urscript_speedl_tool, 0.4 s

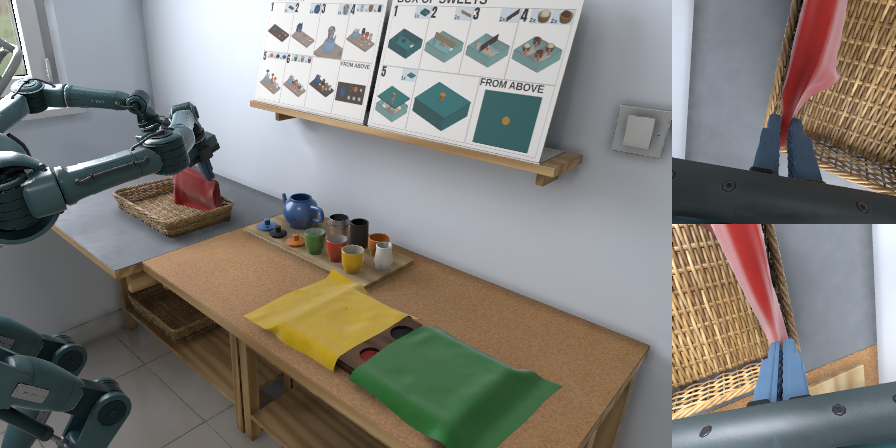R -373 495 1493, 17 93 32, 66 -35 67, 2. L -531 495 1641, 31 94 18, -64 34 -69, 9. Base. Camera 631, 0 40 92, 100 -1 0

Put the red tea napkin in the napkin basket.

speedl(in_tool([-0.003, -0.059, 0.018, -0.01, -0.02, 0.01]), a=5) # right
rq_move(255) # right
speedl(in_tool([-0.002, 0.056, 0.016, 0.00, 0.00, 0.00]), a=5) # left
rq_move(244) # left
set_base([0.000, 0.000, 0.000])
